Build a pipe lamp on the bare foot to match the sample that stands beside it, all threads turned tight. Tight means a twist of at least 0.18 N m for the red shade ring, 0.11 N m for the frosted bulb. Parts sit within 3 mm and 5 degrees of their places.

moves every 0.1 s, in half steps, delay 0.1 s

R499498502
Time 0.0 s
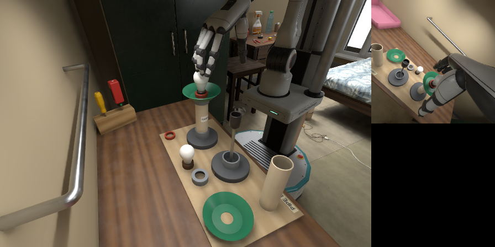C536 R531553404501600500416501445137t521485675i530648677m506649678r482650673l460647646e628492500

B502504500
B506513500
R501502498 B511526500
R502502496 B516539500
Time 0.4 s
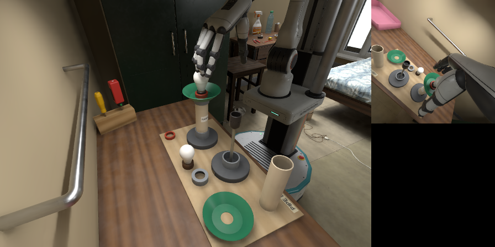C536 R532553401501600500416501445137t521484675i530648677m506649678r482650673l460647646e629492497

B520548499
B522553499
B523554500
B522552500
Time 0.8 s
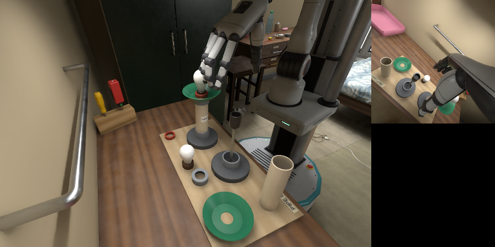C536 R536553377501600500416501445137t521484675i530648677m506649678r482650673l460647646e633492476

B521549500
B517541500
B512529499
B507517499
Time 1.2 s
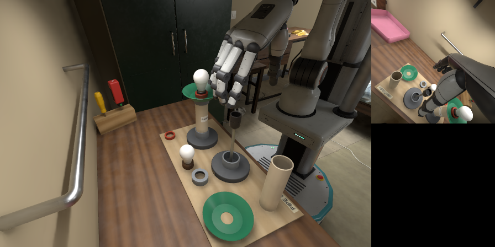C536 R540554356501600501416501445137t521484675i530648677m506649678r482650673l460647646e636492454

hold
hold
hold
hold
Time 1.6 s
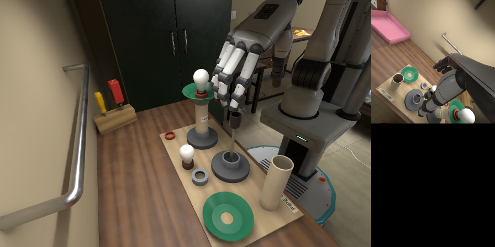C536 R540553354501600500416501445137t521484675i530648677m506649678r482650673l460647646e637492449

hold
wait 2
Rr500499500
Ri502500500m501500500r500474501l501492504
Ri503500500m502500500r501432485l504456508
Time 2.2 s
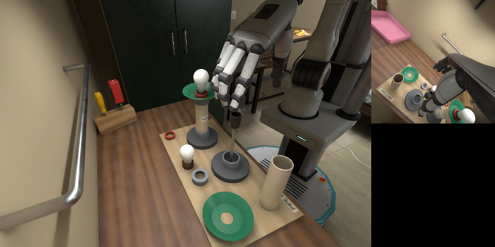C536 R540553354501600500416501445137t521485675i530648677m506649678r482649673l460647646e637492449

Ri503500500m503500500r503415443l509417484
Rr503445429l509423442
Rr502482446l506463435
Rl501495465
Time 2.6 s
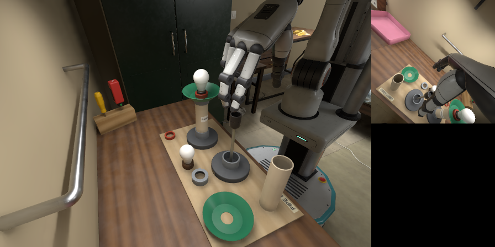C536 R540553354501600500416501445137t521484675i533648677m509649678r485558617l469559625e637492449

Rr500500493l499504490
R500500500t500502501i500495501m500498500r500501497l500501495
R504508491t500507501i500489501m500492500
R511518481t500513501i500486500m500488500
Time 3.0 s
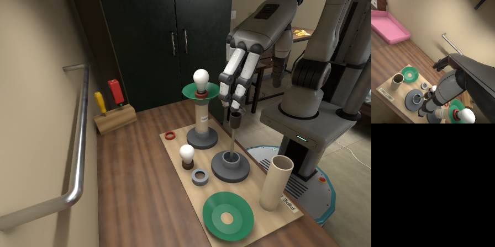C536 R540553354501600500416501445137t521484675i533646678m509649678r486557594l469556587e637492449

R524534460t500513501i500489500m500488500
R532550440500498500500i500489500m500488500
R537564429i500488500m500488500
R540572428i500489500m500488500
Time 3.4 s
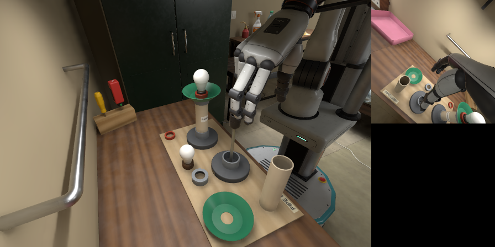C536 R545561345501600501417501445111t522500679i533629678m509633678r486557594l469555585e634492448

R534568439t500502498i500488500m500488500
R527560453497498501500t500509499i500488500m500488500
R519546469t500511500i500495500m500488500
R511530483t500512500i500495500m500495500
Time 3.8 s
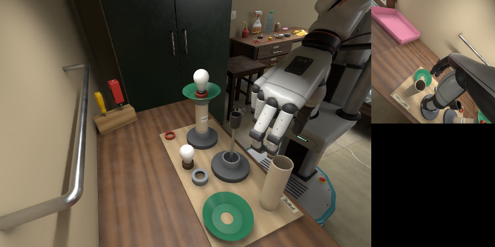C536 R552575332500600502417501444089t522505677i533613678m509617678r486557594l469555585e628491441

R503512495t500512500m500495500
R500502500t500512500
Rt500503500i500498500
Rt500512499i500493499m500493498r500500497l501501497
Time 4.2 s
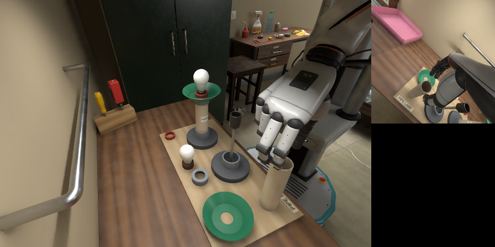C536 R554580329500600501417501444067t522520677i533608678m509608678r486557594l469555585e626491439

Rt500503500i501500500m501500500r500499500l501500500
Rm500502500r500500501
Rm500504501
hold
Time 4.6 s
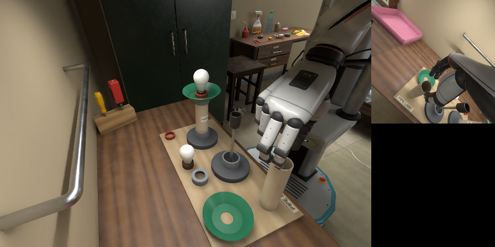C536 R554580329500600500417501444060t522526676i534607678m509607678r486557593l470555584e627491439

hold
hold
hold
R500498504
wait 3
R499512502
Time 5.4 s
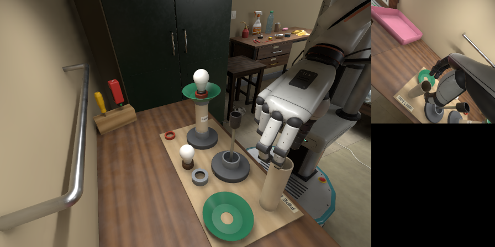C536 R554579329500600500417500444062t522525677i534607678m509608678r486557594l470555585e627491440

R502526501
R502542501
R502546501
R499538502
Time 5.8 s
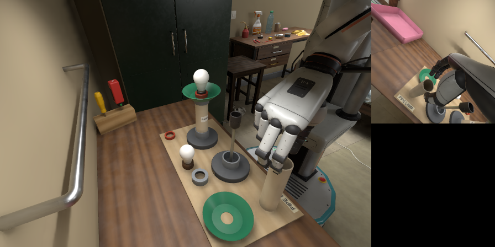C536 R554585329500600501417501444062t522525677i534607678m509608678r486557594l470555585e626491438

R499526502
R499512502
R501504503
hold
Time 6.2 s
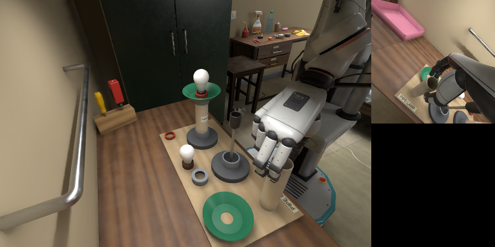C536 R554591329500600501417501444062t522525677i534607678m509608678r486557594l470555585e625491436

hold
Rt500504500i500497500m500497500
Rt500509500i500491500m500492500
Rt500512500i500488500m500488500
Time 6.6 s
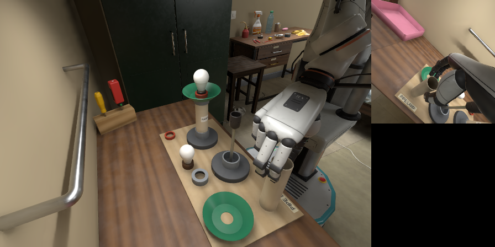C536 R554592329500600500417501444058t522527677i534605678m509606678r486557594l470555585e625491437

Rt500511500i500488500m500488500
Rt500499500i499499500m500500499
Rt501514497i498494498m500497498r500500498l500501498
Rt503530491i498487495m500490495r500500496l501500496
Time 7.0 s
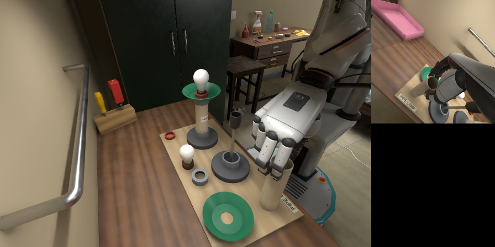C536 R554591329500600500417500444045t521532677i534598679m509598678r486557594l470555585e625491437

Rt504539487i498481494m499483494r500500496l501501496
R499496502t504539487i497479494m499483494r500500496l501501496
R499484502t503539487i497477494m499481493r500500496l501501496
R498468504r500501496
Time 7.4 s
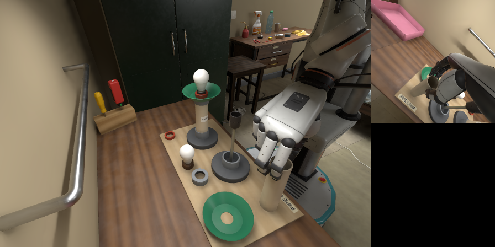C536 R554591329500600501417501444040t522536676i534598678m508597677r486557588l470556579e625491437

R494444513500498500500r500501496l500501497
R489422523500496500500r500501496l500501497
R482402531500494500500
R480396537501494498500r500501497l500501497
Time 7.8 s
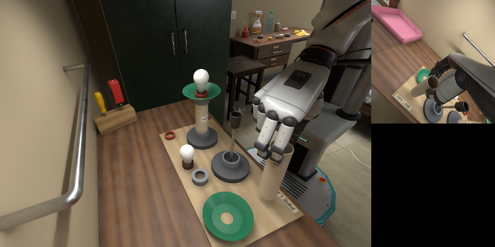C536 R552578332500600500418500442040t522536676i534597678m508597677r486558583l470558575e628491441

R476394540501492498500
R475394541502492501500m500482494r499502498l500501498
R474394543502492501500
R474396543501492498500
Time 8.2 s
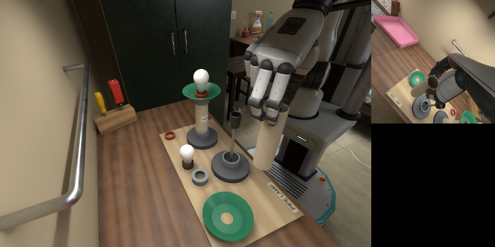C536 R547555341500600500422500438040t522536676i534597678m509597677r486560580l469559572e632491447

R472398544501492498500r500502499
R471402546502492501500
R467414553502492501500
R466434561501492498500
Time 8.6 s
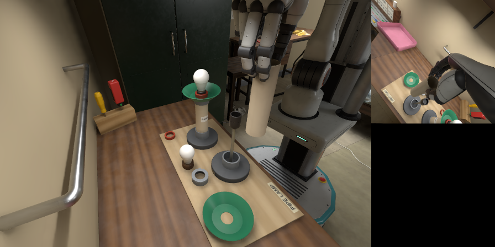C536 R541534350500600500426500433040t522536676i534597678m509597677r486561580l469559572e634492446

R465466563501492498500
R468492560500494500500
R478506545
R487506527502498501500
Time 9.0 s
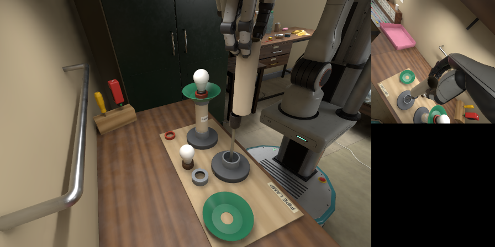C536 R534528363501600499429500429040t522536676i534597678m509597677r486561579l469559572e636492445

R494504513
hold
hold
hold
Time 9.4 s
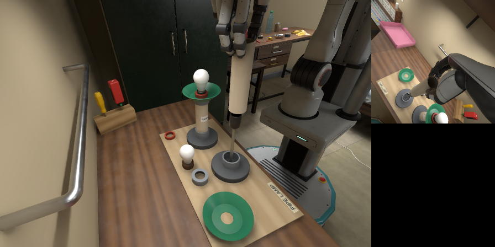C536 R533529365501600500430500429040t522536676i534597678m509597677r486561579l469559572e637492444

hold
hold
hold
R499514502
R500536504
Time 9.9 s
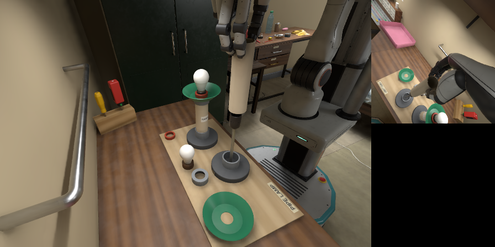C536 R533529365500600500430500429040t522536676i534597678m509597677r486561579l469559572e637492444

R500568504
R501592503
R499610502
R501614503499502502500
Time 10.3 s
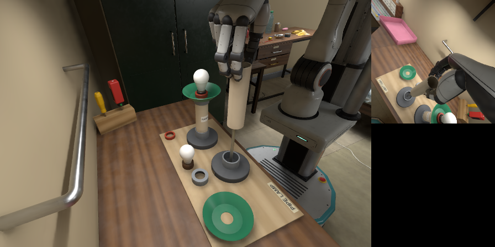C536 R533546365501600501430501429040t522536676i534597678m509597677r486561579l469559572e639492446

R502604501
R502588501
R501562503
R501538503
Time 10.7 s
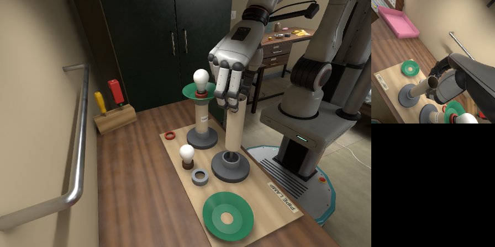C536 R533567366501600501429501429040t522536676i534597678m509597677r486561579l469559572e640492446

R500514500
hold
hold
hold
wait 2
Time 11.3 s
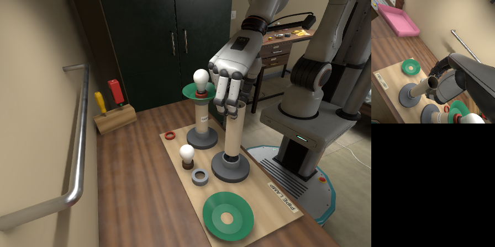C536 R533571365500600500429500429040t522536676i534597678m509597677r486561579l469559572e640492446

hold
R501512503
R499524502
R499528502
R501524503t505540486
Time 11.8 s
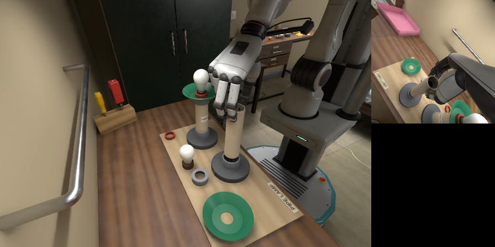C536 R533574365500600500429500429040t522536676i534597678m509597677r486561579l469559572e639492446

R501516503
R500508500
R500506500
R500506500
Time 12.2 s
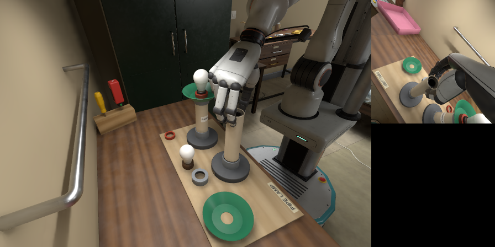C536 R533578366500600500429500429040t522536676i534598678m509597677r486561579l469559572e639492445

hold
hold
R501498503
hold
hold
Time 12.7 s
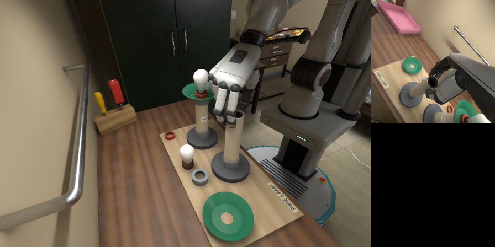C536 R533578366500600500429500429040t522536676i534598678m509597677r486561579l469559572e638492445

R500508500
R500520500
R499528502
R501530503
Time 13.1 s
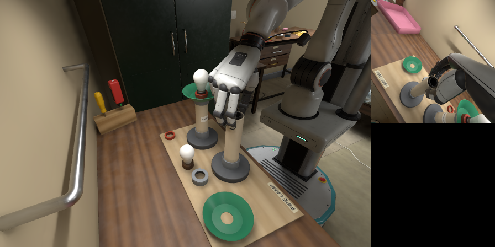C536 R533581365500600500429500429040t522536676i534598678m509597677r486561579l469559572e638492445

R502526501
R502518501
hold
Rt503539486
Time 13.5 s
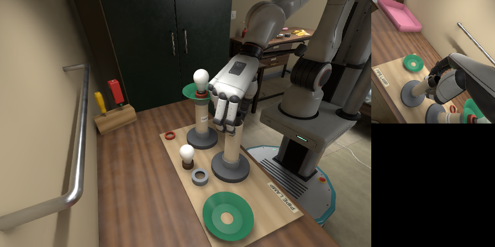C536 R533586366500600500429500429040t522536676i534598678m509597677r486561579l469559572e637492444

R499502502
hold
Rt502530491i497483495m499486495
Rt500510498i499494499m500495499
Rt500499500i500501500m500501500
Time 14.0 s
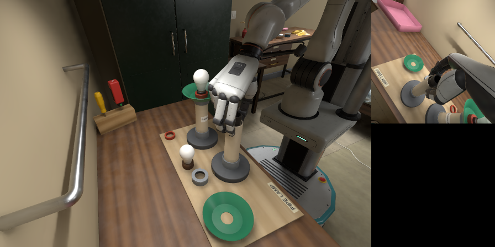C536 R533586366500600500429500429041t522535676i534598678m509597677r486561579l469559572e637492444

Rt500499500
Rt500499500i500502500m500502500
Rt500499500i500502500m500502500
Rt500496500i500505500m500505500r500499502l500499502
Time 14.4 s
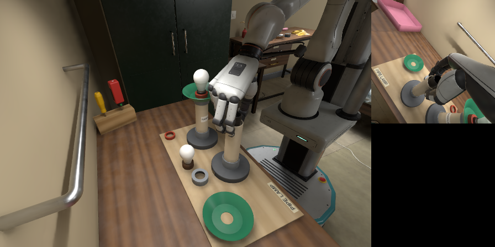C536 R533586366500600500429500429046t522532676i534600678m509599677r486561579l469559572e637492444

Rm500505500r500500505
Rt499498500i499501500m500502500r500499506l500499506
Rr500499504l502496506
R500496500r500496506l501498507
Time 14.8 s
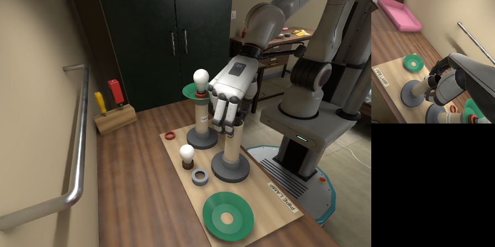C536 R533587366500600500429500429053t522529676i534604678m509603677r486560585l469557577e637492444

R502482501r500497505l501499506
R502466501t500497500i500503500m500504500r500498505
R502454496500508500500t500493500i500508500m500508501r500500503
R504454491501520498500t500493500r500500503l500500501
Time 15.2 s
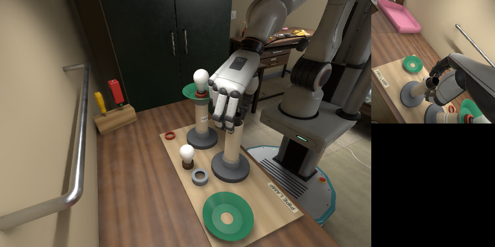C536 R533582366500600500429500430057t521528676i533605678m509605677r486557592l470555584e638492445

R504466487500530500500m500504500
R505482485500536500500
R506492483500538500500
R502496479502542501500l501500500
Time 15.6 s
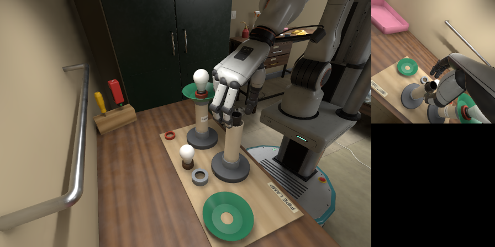C536 R534576362500600500414500449068t521522676i533611678m509611678r486557594l469555584e639492448

R498500477502546501500
R488504474502550501500
R477506471502554501500
R466512470501558498500
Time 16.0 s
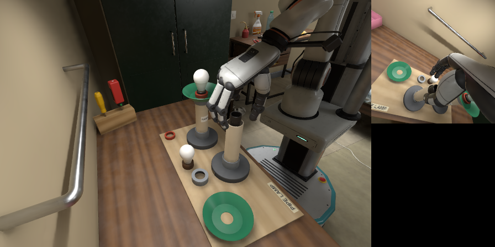C536 R532575357500600500401500483068t521522676i533611678m509611678r486557594l470555584e633491445

R458516473501558498500
R452520476502558501500
R451522478502558501500
R452526479503560499500
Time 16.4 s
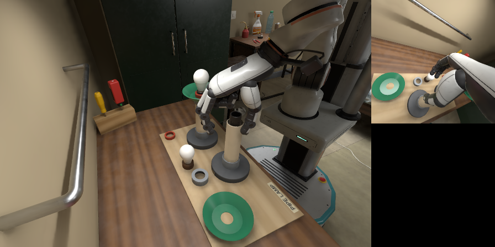C536 R523579351500600500404500528068t521522676i533611678m509611678r486557594l470555584e619491430

R454528480503558499500
R461534485500558500500
R467540490500558500500
R470546492500558500500
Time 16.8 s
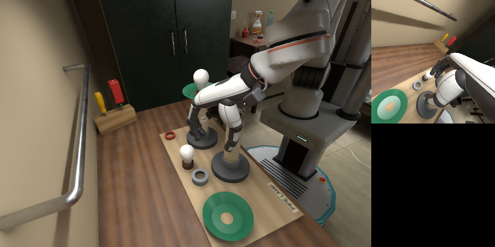C536 R514585347500600500426500567068t521522676i533611678m509611678r486557594l470555584e605497411

R473548491501558498500
R476550495501558498500
R478552496501558498500
R481554497500558500500
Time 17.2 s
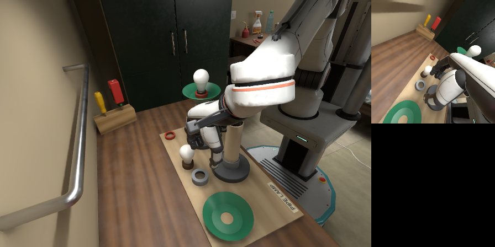C536 R508595345500600501463499593068t521522676i533611678m509611678r486557594l470555584e591509396

R487552500500558500500
R495552506498558499500
R500554513498558499500
R506552525499554497500
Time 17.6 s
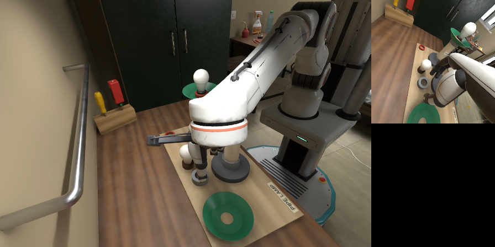C536 R505607345500600501507499600068t521522676i533611678m509611678r486557594l470555584e579523387

R507546537499548497500
R504536542498538499500
R498522537498524499500
R496510522498512499500
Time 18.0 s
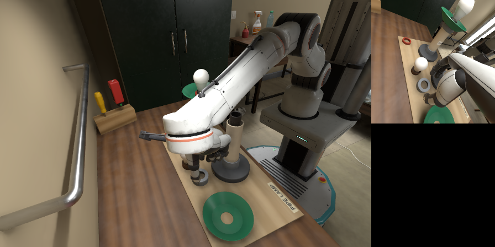C536 R506616352500600501539499592068t521522676i533611678m509611678r486557594l470555584e572529388

R497504510
hold
R501498503501500498500
hold
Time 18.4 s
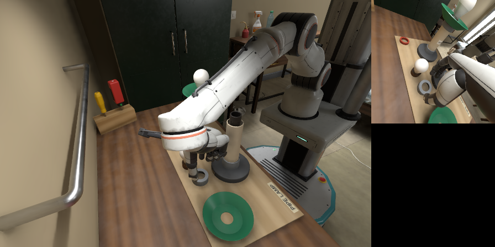C536 R506617354500600500543499590068t521522676i533611678m509611678r486557594l470555584e571529389

R501498503500500500500
hold
R502498501
hold
hold
